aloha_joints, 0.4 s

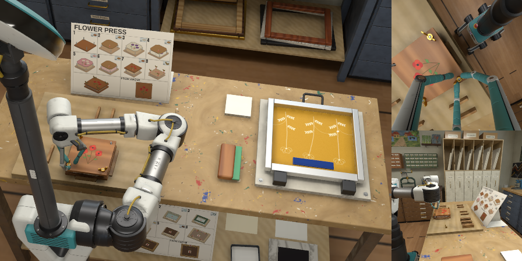R joints 92 15 -82 123 92 -98 -8, 407 96 77, 1 0 -100, -45 89 0, 20, tips 0 -15 200, 15 9 199, -14 8 199. Torso joints 306. Base. Camera -651 -411 1695, 62 3 -78, 12 -99 6
[1.598, 0.255, -1.431, 2.155, 1.597, -1.703, -0.136, 0.11, 0.000, -0.015, 0.200, 0.015, 0.009, 0.199, -0.014, 0.008, 0.199, 0.306, 0.000, 0.000, 0.000]

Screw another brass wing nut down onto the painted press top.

[1.613, 0.249, -1.445, 2.169, 1.608, -1.691, 0.947, 0.10, 0.000, -0.015, 0.200, 0.013, 0.011, 0.200, -0.011, 0.006, 0.198, 0.306, 0.000, 0.000, 0.000]
